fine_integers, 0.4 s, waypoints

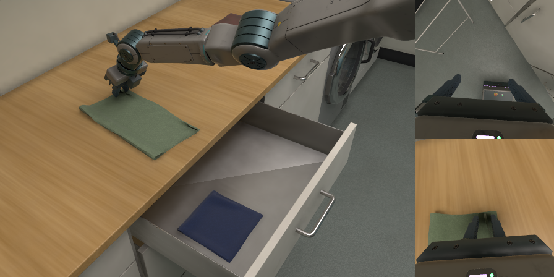R 612 -841 899, 33 -42 -84, -79 -62 0, 28. L 724 239 900, 0 0 -100, 0 -100 0, 110. Camera 486 177 1534, -10 -76 -65, -99 16 -4
61182,-84133,89922,25185,-12271,7341,2785,72413,23927,89986,-31394,-1,37,11000

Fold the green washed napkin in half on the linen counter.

61182,-84105,89889,25174,-12280,7356,1685,72422,23910,90000,-31402,1,20,11000
